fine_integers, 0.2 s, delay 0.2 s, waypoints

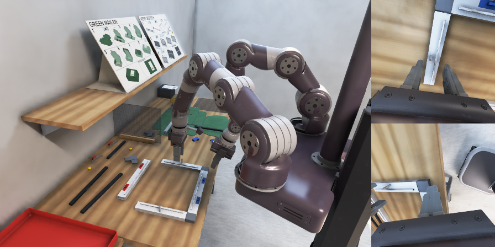R 352 -62 44, 29 14 -95, -85 -42 -32, 0. L 498 8 60, -1 0 -100, -43 90 0, 45. Base. Camera -117 722 681, 57 -70 -44, -76 -65 4
35250,-6236,4445,-24229,15146,-2500,0,49804,761,5973,6893,-30585,20,4480,0,0,0

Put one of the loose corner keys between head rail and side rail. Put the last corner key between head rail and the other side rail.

35897,-6998,7445,-22150,17872,-2397,4000,51214,647,6973,2835,-31354,1684,7758,3,-33,4
